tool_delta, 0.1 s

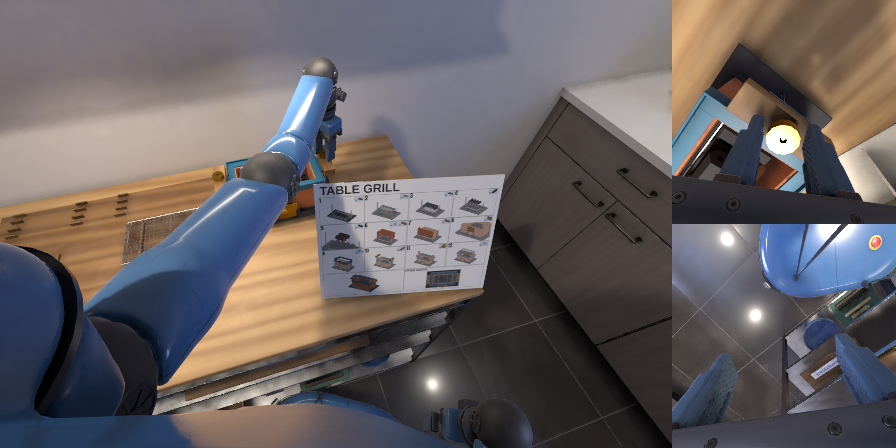R 241 750 17, 0 100 0, -97 0 23, 94. L -34 570 669, 1 100 0, 72 -1 -69, 39. Base. Camera 1589, 0 81 59, 100 0 0

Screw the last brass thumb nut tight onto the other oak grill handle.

R500500500 L500500500500500500485 B500500500
